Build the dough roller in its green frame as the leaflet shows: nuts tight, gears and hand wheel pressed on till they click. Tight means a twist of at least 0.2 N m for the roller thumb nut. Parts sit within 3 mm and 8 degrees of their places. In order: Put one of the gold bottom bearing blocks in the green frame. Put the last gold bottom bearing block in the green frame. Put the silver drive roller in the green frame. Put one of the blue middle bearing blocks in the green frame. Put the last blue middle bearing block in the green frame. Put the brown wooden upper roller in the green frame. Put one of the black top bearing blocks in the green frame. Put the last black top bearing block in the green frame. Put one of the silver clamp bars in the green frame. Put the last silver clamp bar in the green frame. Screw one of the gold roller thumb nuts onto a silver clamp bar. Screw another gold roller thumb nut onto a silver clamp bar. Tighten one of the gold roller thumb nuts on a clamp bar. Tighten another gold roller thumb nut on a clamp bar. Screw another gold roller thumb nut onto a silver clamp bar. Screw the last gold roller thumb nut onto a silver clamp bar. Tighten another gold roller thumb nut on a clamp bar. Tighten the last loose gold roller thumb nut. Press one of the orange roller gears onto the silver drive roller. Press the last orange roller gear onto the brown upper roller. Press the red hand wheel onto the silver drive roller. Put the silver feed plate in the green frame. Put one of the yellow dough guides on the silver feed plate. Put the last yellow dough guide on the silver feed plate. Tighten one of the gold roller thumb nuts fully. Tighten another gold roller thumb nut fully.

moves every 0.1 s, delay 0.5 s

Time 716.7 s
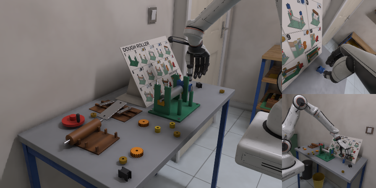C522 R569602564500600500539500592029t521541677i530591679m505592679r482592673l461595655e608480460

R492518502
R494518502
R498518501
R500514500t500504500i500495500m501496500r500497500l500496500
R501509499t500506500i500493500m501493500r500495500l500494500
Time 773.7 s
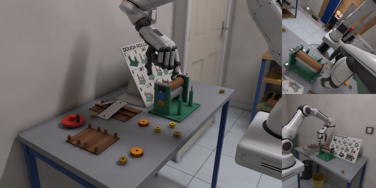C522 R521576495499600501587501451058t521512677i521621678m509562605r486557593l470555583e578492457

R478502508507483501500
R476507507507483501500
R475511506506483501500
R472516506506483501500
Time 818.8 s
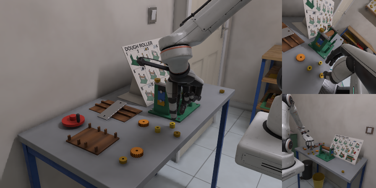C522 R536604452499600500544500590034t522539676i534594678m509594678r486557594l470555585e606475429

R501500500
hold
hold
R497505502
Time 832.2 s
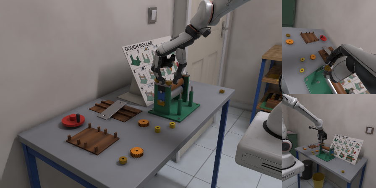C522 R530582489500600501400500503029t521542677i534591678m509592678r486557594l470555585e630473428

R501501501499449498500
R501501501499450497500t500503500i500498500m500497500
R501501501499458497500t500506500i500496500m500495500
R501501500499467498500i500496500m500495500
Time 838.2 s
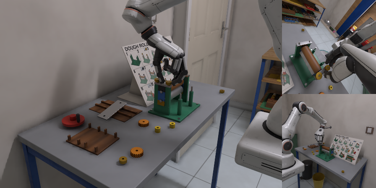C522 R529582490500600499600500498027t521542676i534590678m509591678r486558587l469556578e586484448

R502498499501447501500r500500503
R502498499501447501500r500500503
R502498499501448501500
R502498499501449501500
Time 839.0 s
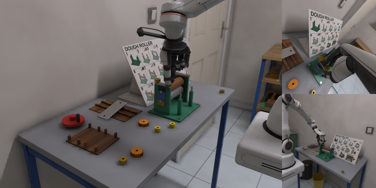C522 R529583489502600499501501600028t521542676i534591678m509591678r486557594l469555585e623473432

R501498501500478502500
R501498501500482501500
R501499501500484501500
R501500501500484501500
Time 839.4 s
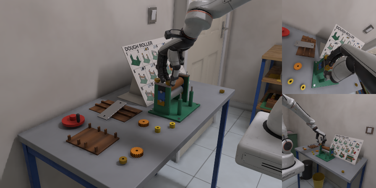C522 R530582489502600500445501583028t521542676i534591678m509591678r486557594l469555585e637474426

R501500501499484501500
R500499501499484501500
R500499501500484501500
R501500501500484500500
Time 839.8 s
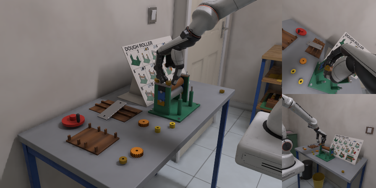C522 R530582489501600500422501563028t521542676i534591678m509591678r486557594l469555585e638474424

R500500500499483500500
R500500500499480500500
R500500501499478501500m500501501
R500500501499476501500
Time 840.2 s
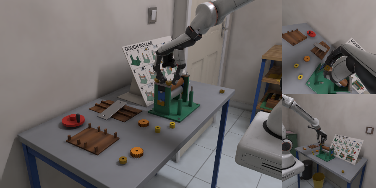C522 R530582489501600501409500542027t521542676i534591678m509590678r486557594l469555585e637474423

R501500501499472500500
R501500501499468500500
R500500501499464500500
R500501501499458499500
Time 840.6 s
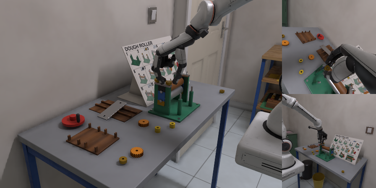C522 R530582489500600501401500513028t521542676i534591678m509591678r486557594l469555585e632473426

R501501501499454498500
R501501501499450498500
R501501501499450498500t500502500i500498500m500496499
R501502501499457498500t500504500i500497500m500494499
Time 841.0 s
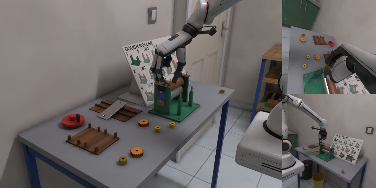C522 R529582489499600501406500466028t521542676i534591678m509591678r486557594l469555585e622473436

R501501500499468498500i500497501m500494500
R501500500499483498500t500503500i500496500m500496500
R501500500499496498500t500498500i500495500
Rt500502499i499499499r500500499
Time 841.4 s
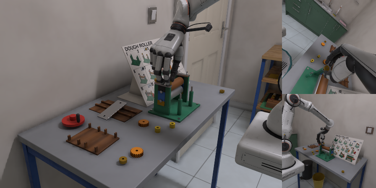C522 R529582489498600502453500412027t521542676i534591678m509590678r486557594l469555585e607477451

R502500500500505498500t501513496i499495498m500495497r500501497l501501497
R501500500500516499500t502519494i498492497m500492496r500500496l501501496
R501499499500528500500t502510498i499495499m500496499r500500496
R502498499500540501500t502512497i499494498m500495498r500500496l501501496
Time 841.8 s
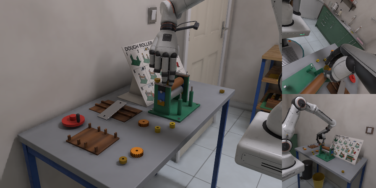C522 R529582490498600500481500402019t521545676i534586678m509584678r486557594l469555585e601480456

R502498499500548501500t504515496i499493498m499494497r499500496
R502498498501550501500t506518495i499493498m499493497r499500496l501501497
R502498497501549501500t508522493i498491497m499492496r500501496l500501497
R502498497501544502500t509524492i497489496m500492497r500501496l500501497
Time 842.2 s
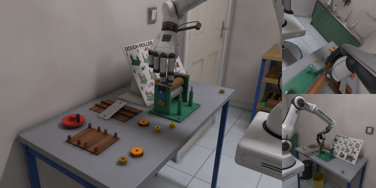C522 R529583490501600500459500409016t519547675i534585677m509583677r486557590l470556581e604479454

R501498497501539502500r500501496l500501497
R501498497501535502500t511523492r500501497l500501497
R500498497501530501500t511522493r499501497
R500498497501526501500
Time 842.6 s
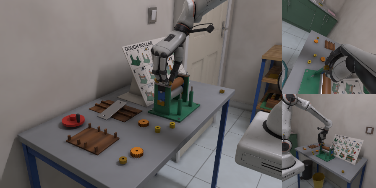C522 R530583490502600499409502459013t517548675i534584677m508580676r486557585l470558577e619474439

R500498497501522501500t512521494i498490497m500493497r499502499l500500499
R500498497501520501500t512520494m500494497r500502499
R499498497501518500500t512519494r500502499
R499498497501517500500t511518494i498490496m499495497
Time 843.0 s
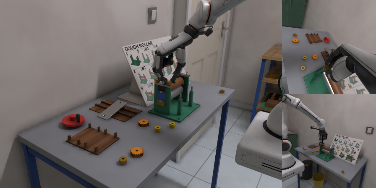C522 R530583490501600499401501510013t516549675i533584677m509580676r486559581l469559573e630473428

R499498497501516500500i498491497
R499498497500516500500t512517495m500495498
R498498498500516501500t512520494i498489497m500494498
R498498498501517500500t513520494i498489496m500492497
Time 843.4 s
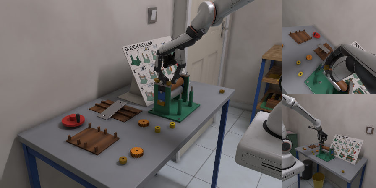C522 R530582490501600500408501540013t517549675i533585678m509581676r486560580l469559572e635474424

R499499499501518500500t508520493i498490496
R499499500500519500500t505518494i498491496
R499499500500522500500i498492497
R499499500501525500500
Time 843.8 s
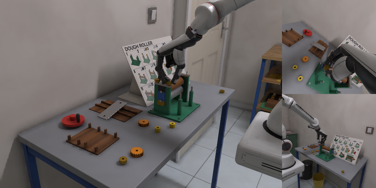C522 R530582489500600499420501560014t521548676i533584678m508582677r486561579l469559572e638474423

R499499500501531500500t506519494i498491497m500489495
R499500500501539500500
R499500501500541499500
R499500501500537499500
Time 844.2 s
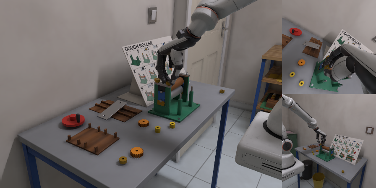C522 R530582489500600499441501581013t522549675i534584677m508584678r486561579l469559572e638474425

R500500501500528499500t504511497i499495498m500493497
R500501500500515499500t501501500i500501500m500499500
R501501500500506499500t501499500i500502500m500501500
Rt502499500m500501500
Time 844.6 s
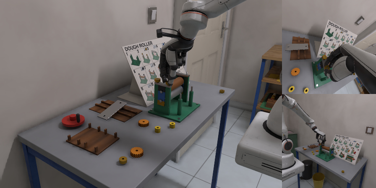C522 R530582489499600499490500599014t521549676i534584677m509584678r486561579l469559572e628473430

Rt502499499i500502500m500501499
R500500500t502498500i500502500m500502500
Rt502498500i500503500m500503500
R501500501500499500500
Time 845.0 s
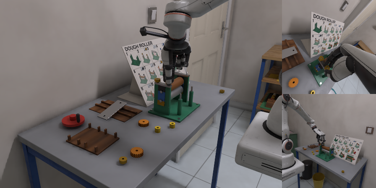C522 R530582489500600500516500599017t519547676i534585677m509586678r486561579l469559572e620473433

R501502501500498500500t500499500i500501500m500503500r500499502l500499502
R501502500t499503501i500498501m500495500r500496514l501496512
R501501500r500497514
Ri500497501
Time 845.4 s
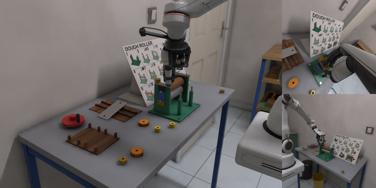C522 R529582489500600500517500599022t522545676i534588677m509588678r486561579l469559572e619473433

Rt500499500i500495500m500499500
Ri500494500
Ri500494499
Rt501512497i499496498m500494497r500500499l501501499
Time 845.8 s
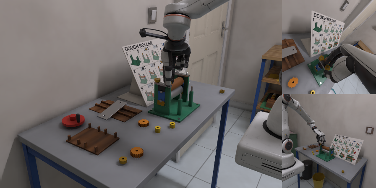C522 R530583489500600500515500599020t521545677i534588678m509586678r486557591l469555582e620473433

Rt502524493i498491496m499489495r500500496l501501497
Rt503533488i497486494m499485493l501501496
Ri497486495r500500496l501501496
Rr500500496l501501496
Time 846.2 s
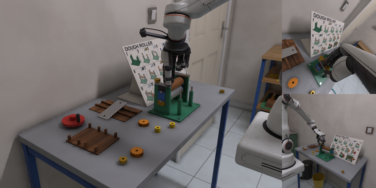C522 R530583490500600500515500599019t521544677i535583679m509585678r486557594l469555584e620473433

R501500500500501500500t504530489r500501496
Rr500501496l500501497
R501500501500502500500r500501496l500501497
R501500501500507500500
R501500501499516500500r500501496l500501497
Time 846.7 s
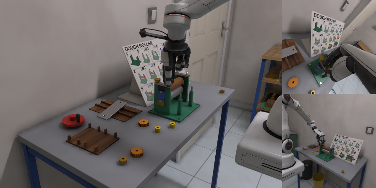C522 R529583489500600500515500599014t521548676i534583677m509584678r486557589l470557580e620473433

R501500501499526500500
R501500501500535500500
R502500501500541499500t507530489m499483492r499502498l500501499
R502500501499543499500
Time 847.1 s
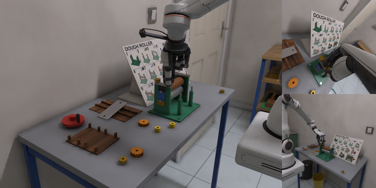C522 R529583489500600500518500598015t521548676i534583677m509584678r486558584l470558575e618473433

R501500501499539500500
R502500501499532500500t511529490m499485493
R502500500499523500500t514529490m499484493
R502500500499511500500
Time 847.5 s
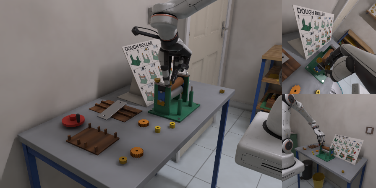C522 R529583490499600501557500582014t518548676i534581677m509586678r486559581l469559573e604476437

R502500499499503500500t515529490
hold
Rt516529490
R502499500500504500500
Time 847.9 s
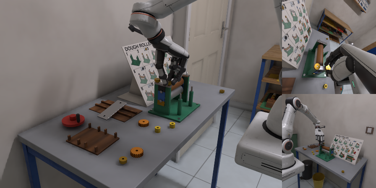C522 R529583490500600501591500542012t514549675i534580677m508585678r486560580l469560572e592480442

R502499500500513500500
R502500500499520500500
R503500500499523500500t515529489m500483492
R503499499499519500500
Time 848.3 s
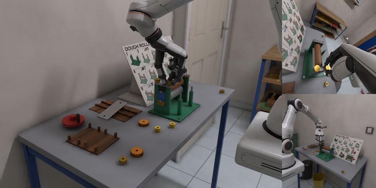C522 R529583490500600500593500537012t515549675i534580677m508585678r486560579l469560572e592481442

R503499498500510501500t519530489i496490496
hold
Rt505527490i497492497m499480491
R501499496t495519493i498491497m499479491
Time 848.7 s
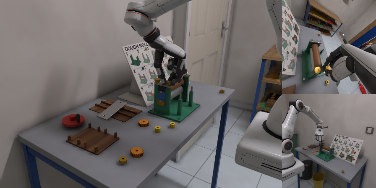C522 R529583490500600500599500517012t515549676i535580677m508586678r486560579l469560572e587483446

R500499496499501500500t496509497i499495498m499489495
R500499496499502500500t499500500i500499500m500499500
Rt499499500i500501500m500502500
Rt499498500i500502500m500502500
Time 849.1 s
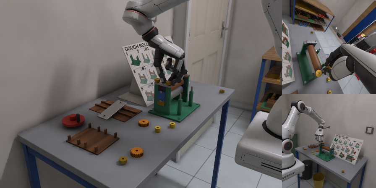C522 R530583491500600501600500505000t535560673i533577676m509585678r486560579l469560572e587484447

Rt499498500i499502499m500502499
Rt498497500i499501499m500502500
Rt493489502i500507500m500505500r500498503l500499502
Rt487485503i500510501m500504500r500497509l501497507
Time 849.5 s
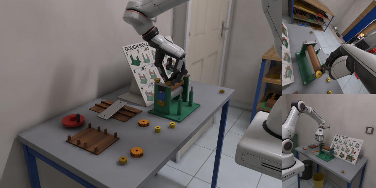C522 R530583491500600500600500503001t535558674i533577676m509585678r486560579l469560572e587484447

Rt485484503i500511501r500500507l501498505
Rt487491501i500504501m500499500r500499504l501498507
Rt494497500m500499500r500500503l500500504
R501499500500498500500t500503500i500498500l500500502
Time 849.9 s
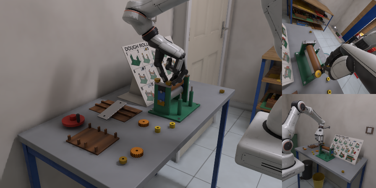C522 R530583490500600500600500502009t536555673i533583676m509589678r486560580l469560572e587484447

R501499500500490500500r500500503l501500502
R501499500500481500500r500500503
R501499499500470501500t501501500r500500503
R501499500501461501500r500500503l500499502
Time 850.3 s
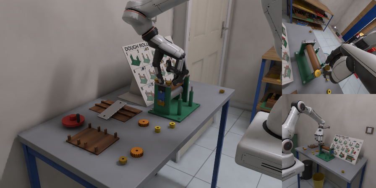C522 R529583490500600500600500502033t519538676i533593678m509592678r486558588l469557580e587484447

R501499499501457500500r500499502
R501498499501456500500
R502498499501456500500l501500500
R502498499501457501500t500501500m500499500
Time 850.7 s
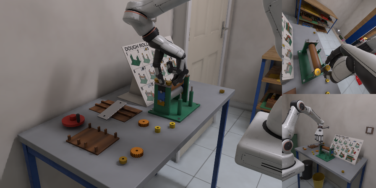C522 R529583490500600499597500523028t521542677i533591678m509591678r486558591l470556583e590481443

R501498499501462501500t500505500i500497500m500495500
R501498499501470501500
R501499500500483501500t500504500i500497500m500495500
Rt500504500i500496500m500495500
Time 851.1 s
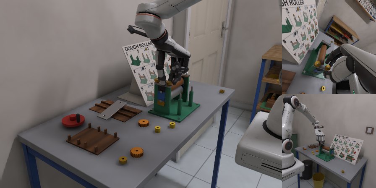C522 R529583490501600499564500577028t521542677i533591678m509591678r486557594l469555585e605476436

Rt500502500i501500500m500499500
R501499500501503500500t501512496i499495498m500496497r500501497l500500498
R500499500500510500500t502522492i498490496m499491495r500500496l500500496
R500500500500520500500t503530489i498486496m499487494r500500496l501501496
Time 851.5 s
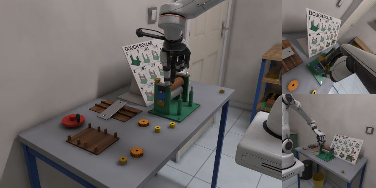C522 R530583489501600500517500599021t521546677i533589678m509587678r486557594l470556585e619473433

R500499502500530500500r500500496l501501496
R500499502500538500500m500487495r500500496l501501496
R501500502499542500500t507528489r500501496
R501500502499543500500t511528490m499486494r500501496l500501497
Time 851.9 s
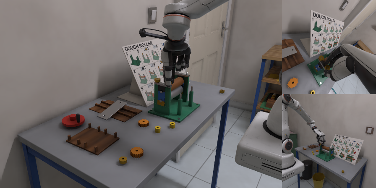C522 R530583489501600500519500598017t522548676i533587677m509585677r486557592l470556583e617473433

R501499502499537500500t513528490r500501496l500501497
R501499503499530500500
R501499502499518500500t516528490r499501497l500501497
R501499502
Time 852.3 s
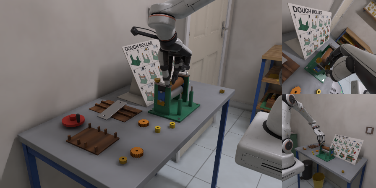C522 R529583489500600501562500578014t515549675i534584677m509585678r486557587l470557578e602476437

Rt516528490i497490496r499502498l500501498
R502499501500502500500
hold
R502499501500501500500r500502499
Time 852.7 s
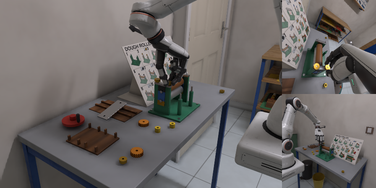C522 R529583489500600500592500540012t512551675i534584677m508583677r486558582l470558575e592480442

hold
R502499501500508500500
R503499501500518500500
R503499501499523500500t514528489m500486494
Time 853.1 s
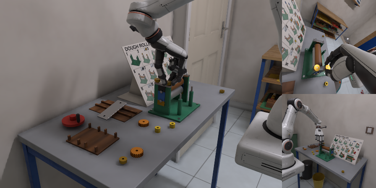C522 R529583490500600500593500537013t518550675i534584677m508584677r485560580l469559572e592481442

R503499501499523500500
R502499502500516500500
Rt514529489i496486495m500492496
hold
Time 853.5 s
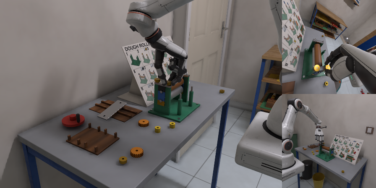C522 R529583490500600500594500534013t518550676i534584677m508584677r486561580l469559572e591481443

hold
R502499504500502500500t510517495i498491497m500495498
R502499504500503500500t502503500i500498500m500499500
Rt500499500i501501500m500501500
